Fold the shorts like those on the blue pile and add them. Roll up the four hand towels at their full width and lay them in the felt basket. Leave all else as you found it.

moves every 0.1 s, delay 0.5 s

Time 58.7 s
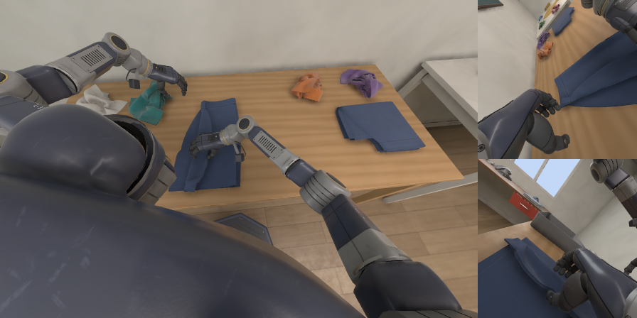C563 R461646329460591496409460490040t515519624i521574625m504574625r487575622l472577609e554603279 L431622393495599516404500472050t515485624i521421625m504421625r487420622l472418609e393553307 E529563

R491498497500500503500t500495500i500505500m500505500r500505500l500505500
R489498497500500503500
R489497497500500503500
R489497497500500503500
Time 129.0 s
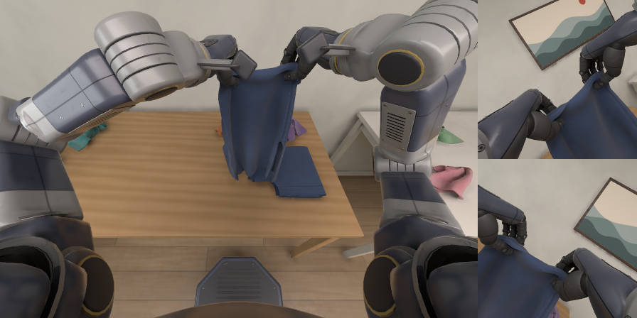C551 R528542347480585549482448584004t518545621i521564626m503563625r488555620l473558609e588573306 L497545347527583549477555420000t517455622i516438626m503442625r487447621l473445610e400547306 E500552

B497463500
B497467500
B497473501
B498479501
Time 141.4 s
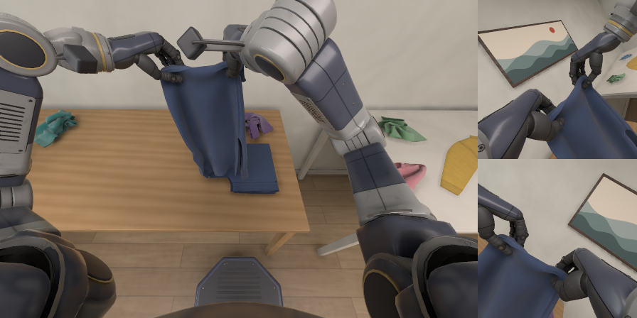C551 R494543351481585549483448584004t518545621i521564626m503563625r488555620l473558609e566564318 L462546352545583535448555435000t518455622i515438626m503443625r487448621l473446610e382571281 E500552

R509510502500500499500 L509510502m502509496
R508509502 L509510502
R511507502 L511508502500500499500
R514505502 L513505501
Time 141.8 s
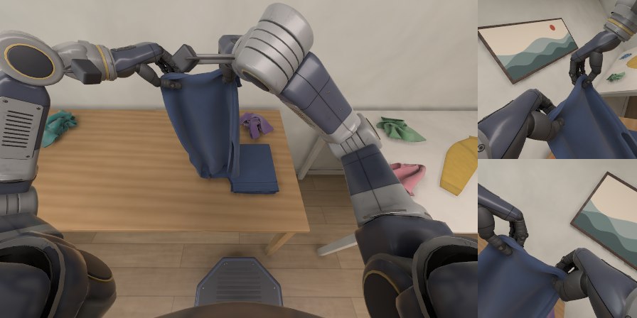C551 R492547353482585549483449584004t518545621i521564626m503563625r488555620l473558609e566566317 L461551353545582534448555434000t518455622i515438626m503443625r487448621l473446610e383576279 E500552

R516504501 L515504501
R516504501e515506494 L516505501
R516504502500500499500 L515505501
R515504501 L515504501
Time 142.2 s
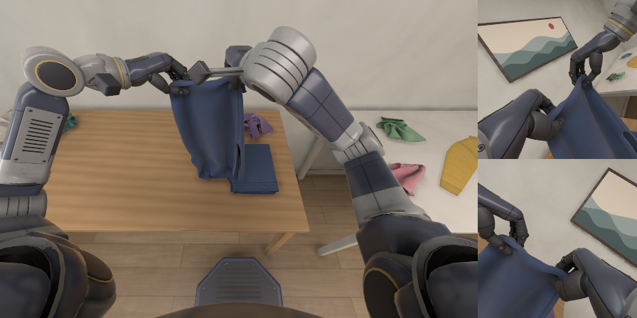C551 R495552355483586549482449584004t518545621i521564626m503563625r488555620l473558609e570571316 L464556355545582534449555434000t519455622i516438626m504443625r487448621l473446610e384579280 E500552

R514503501 L514504501499500499500e504498507
R515504501 L514505502e504498507
R515503501 L515503502e505498508
R515503501 L515502501501499500500
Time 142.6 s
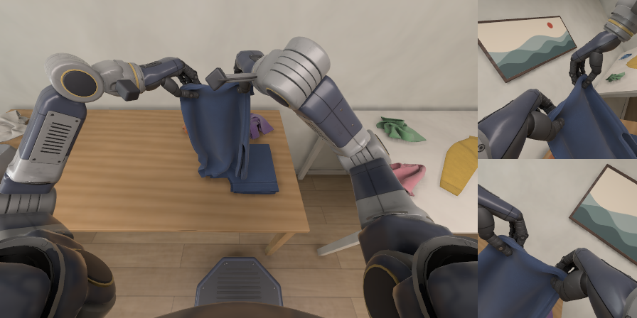C551 R501554356483586549482449584004t518545621i521564626m503563625r488555620l473558609e575574313 L469558356546582534449556434000t519455622i516438626m504443625r487448621l473446610e386580283 E500552

R515502502 L515502501
R515502502 L514502501500499501500
R515503501 L514502501500499501500
R515503501 L515502501
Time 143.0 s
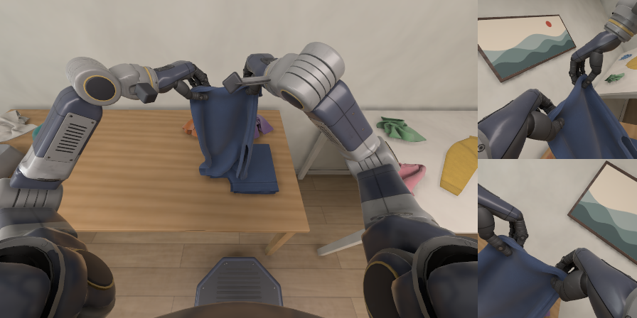C551 R508557357483586549482449584004t518545621i521564626m503563625r488555620l473558609e581577311 L476561357547582533449555434000t519455622i516438626m504443625r487448621l473446610e388579286 E500552

R515502501501500501500 L515502501500499500500
R515502502 L514501501500498500500
R515503503500500501500 L514501502501498501500
R514503504 L514501503501498501500e507494510
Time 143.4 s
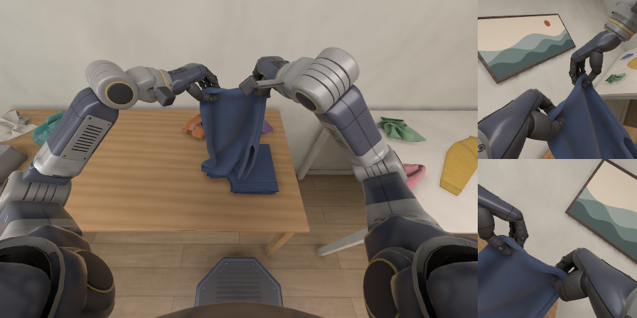C551 R513558358483586549482449584004t518545621i521564626m503563625r488555620l473558609e585581307 L482562359546582534450556434000t519455622i516438626m504443625r487448621l473446610e390578290 E500552

R514503505500499502500 L513501504501497501500
R514503505e510509489 L513501504501497502500
R514504504500499502500e509507489 L514500504501498502500
R513503504 L513500503500498501500
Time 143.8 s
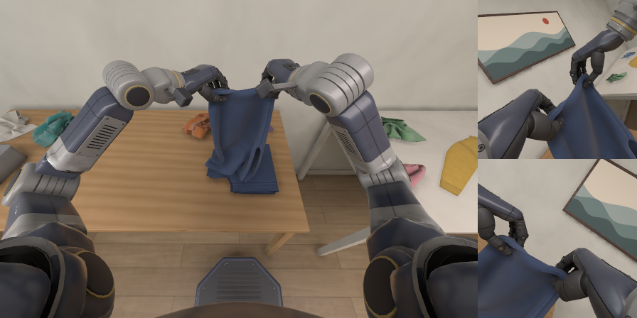C551 R520560359483585549482448584004t518545621i521564626m503563625r488555620l473558609e589585303 L489564360545582535451555433000t519455622i516438626m504443625r487448621l473446610e393577294 E500552

R508502502 L507500501
hold
L499499499501500500500
hold
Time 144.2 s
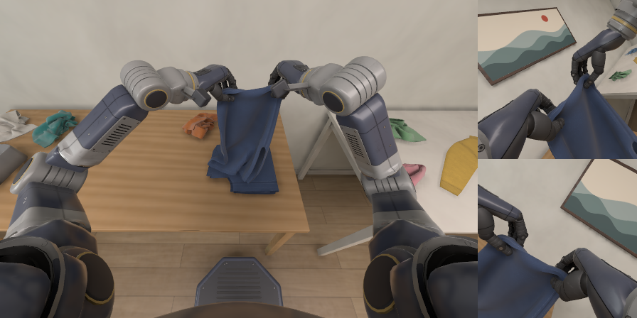C551 R526562362480585548482448584004t518545621i521564626m503563625r488555620l473558609e593588299 L495565362542583537452555431000t519455622i516438626m504442625r487448621l473446610e397574298 E500552

hold
R501499499
hold
hold
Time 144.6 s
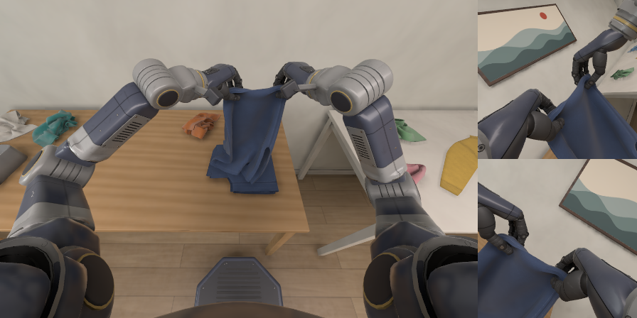C551 R529563363479585548482448584004t518545621i521564626m503563625r488555620l473558609e594590296 L498565363540584538453554430000t519455622i516438626m504442625r487448621l473446610e399573301 E500552

hold
hold
hold
hold
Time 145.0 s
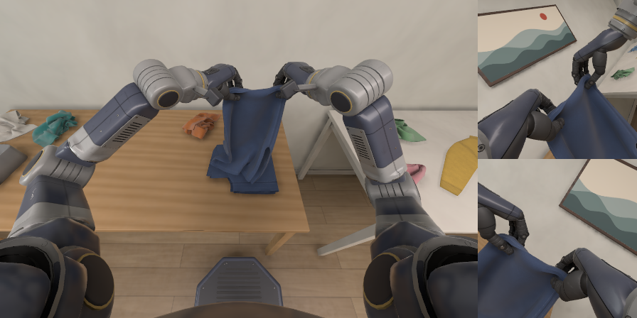C551 R529563363479585548482448584004t518545621i521564626m503563625r488555620l473558609e594590296 L498565364540583538453555431000t519455622i516438626m504442625r487448621l473446610e400573301 E500552

hold
hold
hold
hold
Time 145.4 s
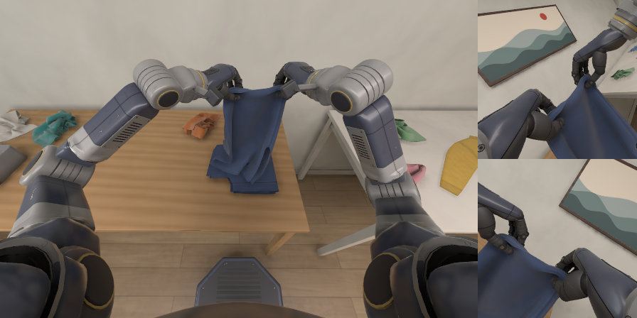C551 R530563363479585548482448584004t518545621i521564626m503563625r488555620l473558609e595590296 L498565364540583538453555431000t519455622i516438626m504442625r487448621l473446610e400573301 E500552

R504501505500500501500 L504500505500499501500
R508503511500500502500 L507500511500499502500
R510504514500500503500 L509500514501499502500
R510505514501500503500 L510500514501499502500
R509504513501500502500 L509501514501498503500
R509504512500500502500 L508500513
R509503513500500503500 L508500513501499502500e511494508
R508504513 L508500514501499502500e511492508
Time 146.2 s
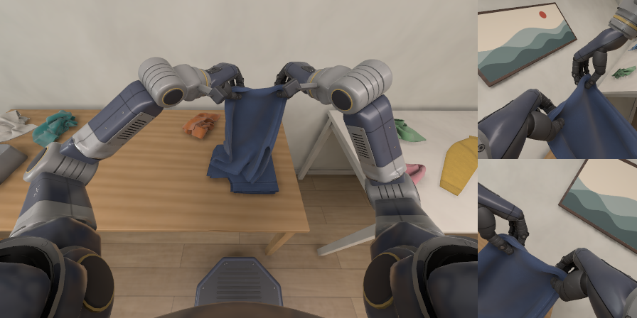C551 R531564366477585548483448584004t518545621i521564626m503563625r488555620l473558609e595592295 L500565366538584539452554430000t519455622i516438626m504442625r487448621l473446610e402572303 E500552

R506507513500501502500 L506503514501499502500
R504510513500501502500 L504506514500499502500
R503511513500501502500 L503508514500499502500
R503511512499501502500 L502508514
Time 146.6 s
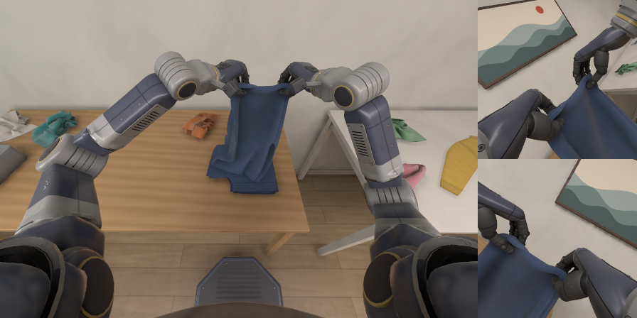C551 R535566373474584548485448584004t518545621i521564626m503563625r488555620l473558609e594595293 L503566373534585540452553430000t519455622i516438626m504442625r487448621l473446610e407570307 E500552

R503510512 L503508514500500502500
R503510513500501501500 L503507514
R503510513500501502500e499501500 L503507514500500502500
R503510512499501502500 L503508515500499502500
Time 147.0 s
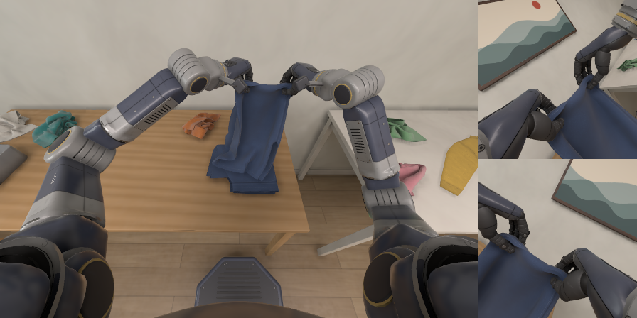C551 R538569379471583548487447584004t518545621i521564626m503563625r488555620l473558609e593597292 L506568380531586541451551430000t519455622i516438626m504442625r487448621l473446610e411568310 E500552

R504510512499501502500 L503507514
R503511512 L502508514500500501500e509497504
R501512513500501501500 L501510514500499502500
R499513513499501501500 L499512514
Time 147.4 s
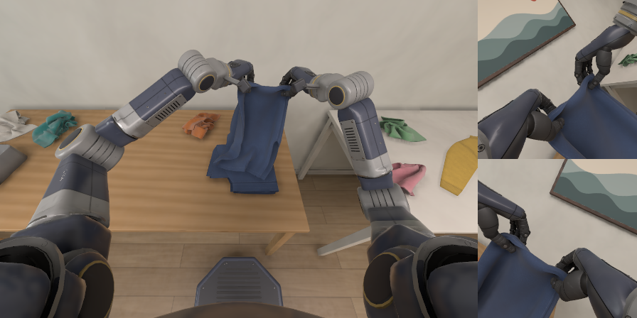C551 R539574385470583547489448585004t518545621i521564626m503563625r488555620l473558609e592599292 L508572387528587541449549429000t519455622i516438626m504442625r487448621l473446610e415568312 E500552

R498514512499501501500 L498513514499499500500
R498514512 L498513515499499500500
R498514512500501500500 L498513514500499501500
R498513512499501500500 L498513514500499501500
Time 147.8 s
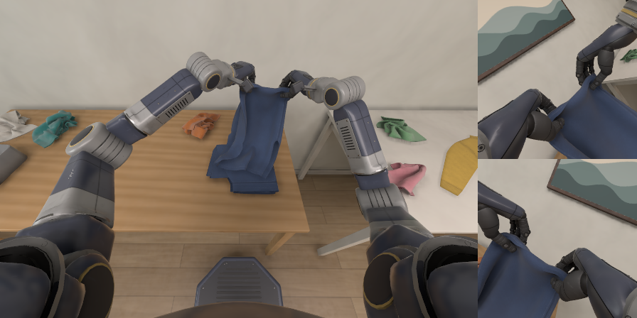C551 R541580391468583546491449586004t518545621i521564626m503563625r488555620l473558609e591599292 L509576394526588540448548429000t519455622i516438626m504442625r487448621l473446610e420568314 E500552

R498513512499501501500 L498513514500498501500
R498514513 L499513514
R499514513500501501500 L499513514499499500500
R498514512 L498513514499499500500
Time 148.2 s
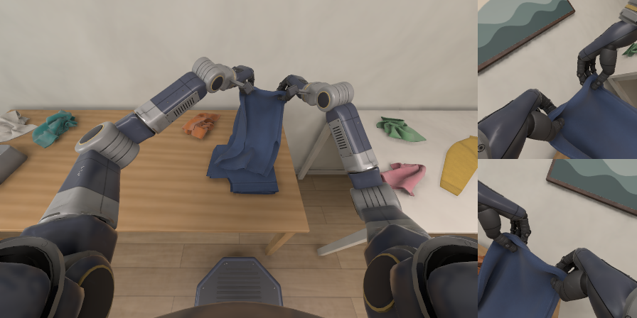C551 R540586397467583545493450586004t518545621i521564626m503563625r488555620l473558609e589600293 L509582401524589540449546427000t519455622i516438626m504442625r487448621l473446610e424569315 E500552

R497514511500501500500 L497514513
R496515510 L496516511500499500500
R496516510 L496517511500498500500
R496516510499500500500 L496517510
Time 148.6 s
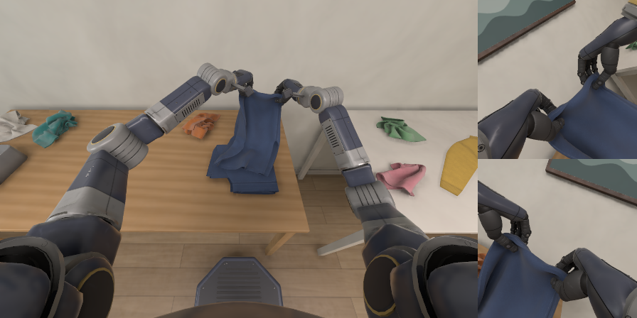C551 R540593404467583544494451587004t518545621i521564626m503563625r488555620l473558609e586601295 L509589408521589540449545426000t519455622i516438626m504442625r487448621l473446610e428571316 E500552

R496516510 L496517510500499500500
R497515510 L496517511
R496515510500501500500e495496507 L496516511500499500500
R496515510 L496516511
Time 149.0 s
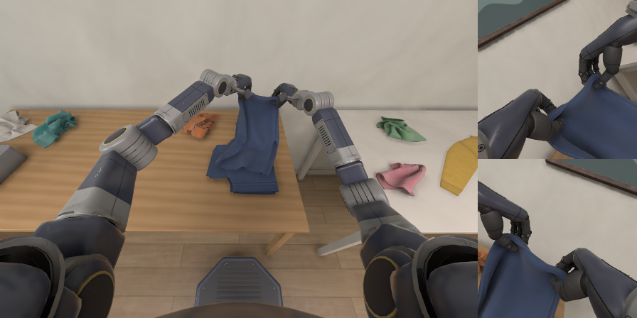C551 R539600409467583544495452588004t518545621i521564626m503563625r488555620l473558609e583601296 L508596414521590539450544425000t519455622i516438626m504442625r487448621l473446610e433573317 E500552

R496515510 L496516510500499500500
R497514509500500499500 L496515509
R498508505 L497509504
L499502500500499500500
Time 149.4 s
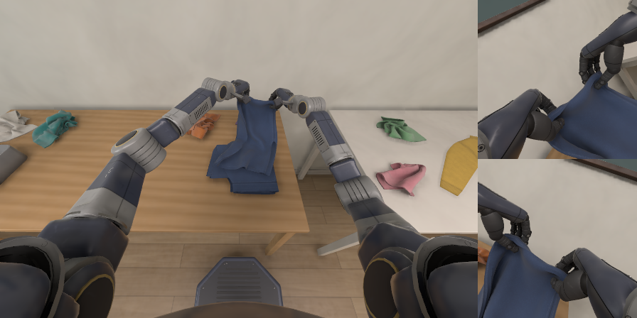C551 R537607414467584543495453588004t518545621i521564626m503563625r488555620l473558609e580601298 L506604420520590538451543424000t519455622i516438626m504442625r487448621l473446610e438575317 E500552

hold
hold
hold
hold
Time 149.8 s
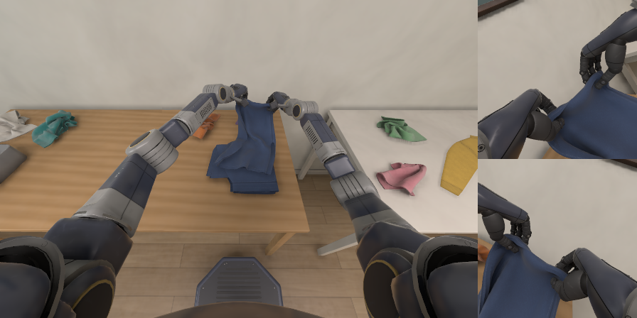C551 R536614419467584543496453588004t518545621i521564626m503563625r488555620l473558609e578599301 L505611425520590538452543423000t519455622i516438626m504442625r487448621l473446610e446576317 E500552

R499499499 L498498497
R498499499 L497498496
hold
hold
